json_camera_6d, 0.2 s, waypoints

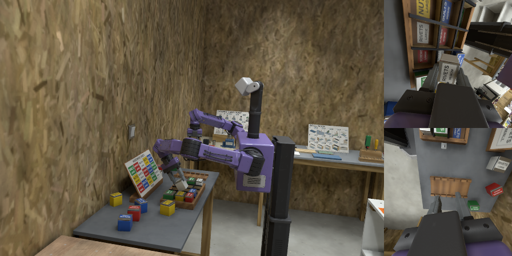R 11 125 2124, -5 99 16, -100 -5 -5, 37. L -70 287 1772, 47 88 3, 86 -45 -26, 45. Base. Camera 682, 5 -99 -16
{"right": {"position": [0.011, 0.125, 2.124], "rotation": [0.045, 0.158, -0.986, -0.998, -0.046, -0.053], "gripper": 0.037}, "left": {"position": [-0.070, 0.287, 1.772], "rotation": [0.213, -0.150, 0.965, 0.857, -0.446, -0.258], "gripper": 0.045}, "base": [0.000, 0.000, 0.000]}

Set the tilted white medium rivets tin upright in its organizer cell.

{"right": {"position": [0.011, 0.125, 2.124], "rotation": [0.045, 0.159, -0.986, -0.998, -0.046, -0.053], "gripper": 0.037}, "left": {"position": [-0.061, 0.279, 1.769], "rotation": [0.223, -0.151, 0.963, 0.932, -0.256, -0.256], "gripper": 0.036}, "base": [0.000, 0.000, 0.001]}
